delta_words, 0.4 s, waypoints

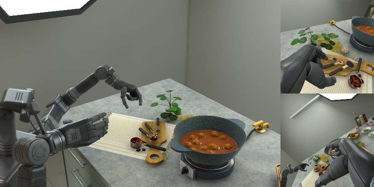R -181 519 898, 1 27 96, 99 -12 3, 96, tips 15 -12 123, 21 106 124, 4 106 125, -13 107 122, -28 104 102. L -54 791 1504, 24 78 -58, -93 0 -37, 36, tips 15 -12 124, 15 -82 125, 7 -43 74, -10 -40 66, -21 -39 59. Camera 949, -1 44 90, 100 3 0

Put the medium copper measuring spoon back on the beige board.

R right 0 tipaway 0 L left 2 up 2 tipaway 0 open 1t500500500i500499500m500500501r500500499l500499500
